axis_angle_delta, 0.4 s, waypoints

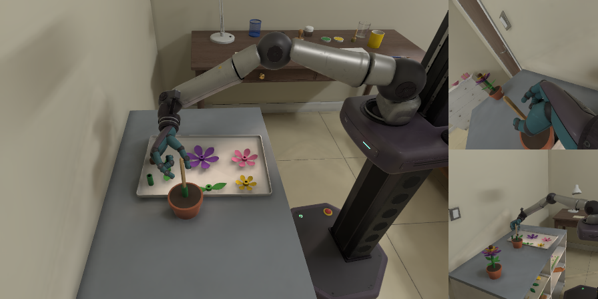R 681 40 959, -47 78 -42, 86 52 0, 23, tips 15 20 124, 15 73 126, 6 43 74, -10 40 66, -22 39 60. Base. Camera 672 592 1533, -15 -72 -68, -98 19 2

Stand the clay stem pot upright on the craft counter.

position: -0.7 0.7 0.0; rotation: -0.04 -0.10 -0.99 0.6; gripper: 2.3; thumb: 0.0 0.0 0.0; index: 0.0 0.0 0.0; middle: 0.0 0.0 0.0; ring: 0.0 0.0 0.0; little: 0.1 0.1 0.0
base: 0.0 -0.1 0.0
